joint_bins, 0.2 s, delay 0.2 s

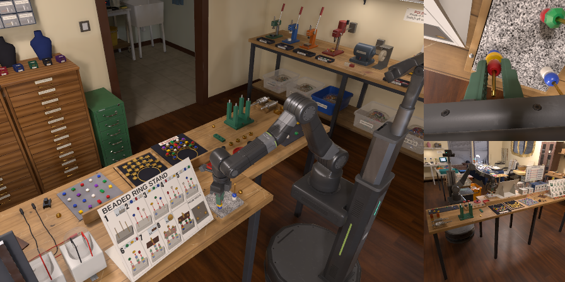R joints -78 46 65 0 68 54, 244 569 79, 0 0 -100, 40 -92 0, 17. Torso joints 407. Base. Camera -469 1263 1065, 61 -55 -56, -66 -75 1

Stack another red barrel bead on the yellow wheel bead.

128 128 128 128 128 128 73 128 128 128 128
